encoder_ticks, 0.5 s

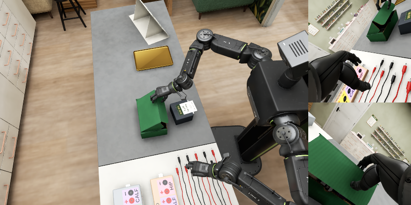R joints 87 41 -97 108 28 -60 79, 608 -102 157, 34 5 -94, 93 13 34, 43, tips 13 12 105, 20 68 105, 5 68 105, -8 34 53, -18 33 47. L joints 39 89 -41 132 69 -51 29, 441 292 172, 8 -3 -100, -94 34 -9, 60, tips 12 -3 104, 20 -76 105, 5 -75 105, -8 -34 56, -18 -33 50. Torso joints 691. Base. Camera 604 489 1156, 2 -50 -86, -100 3 -4
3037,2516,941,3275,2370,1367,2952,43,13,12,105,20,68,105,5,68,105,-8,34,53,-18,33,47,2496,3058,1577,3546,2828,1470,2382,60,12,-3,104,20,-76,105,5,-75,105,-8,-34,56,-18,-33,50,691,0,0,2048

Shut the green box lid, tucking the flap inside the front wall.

2916,2532,953,3301,2019,1367,3111,23,13,20,104,20,63,105,5,63,105,-8,35,49,-18,34,45,2496,3057,1577,3545,2828,1469,2381,60,12,-3,104,20,-76,105,5,-75,105,-8,-34,56,-18,-33,49,691,0,0,2048
